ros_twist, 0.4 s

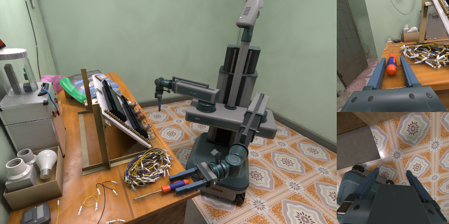R -43 -580 531, 0 0 -100, -91 -42 0, 80. L 864 -153 766, 67 -74 -1, -74 -67 -1, 42. Camera 1267 -57 1274, -83 -28 -49, -34 94 4

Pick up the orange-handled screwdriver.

right_twist: {linear: {x: 0.000, y: 0.000, z: 0.000}, angular: {x: 0.00, y: 0.00, z: 0.00}}
right_gripper: {position: 0.080}
left_twist: {linear: {x: 0.007, y: -0.008, z: 0.001}, angular: {x: 0.00, y: 0.00, z: 0.00}}
left_gripper: {position: 0.002}
